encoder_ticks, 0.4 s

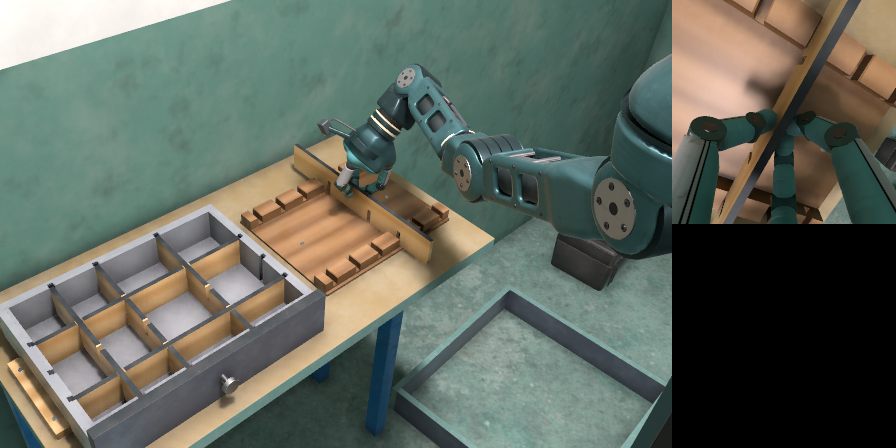R joints 57 54 40 42 -98 65, 470 -445 49, 22 -14 -97, -55 -83 0, 2, tips 0 -15 151, 5 3 151, -6 3 150. Torso joints 654. Base. Camera 273 624 895, 16 -74 -65, -97 -25 5
2701,2659,2506,2531,938,2788,2,0,-15,151,5,3,151,-6,3,150,654,0,0,2048

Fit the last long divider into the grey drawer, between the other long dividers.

2701,2658,2576,2539,888,2836,27,0,10,135,-25,-14,123,23,-14,124,654,0,0,2048
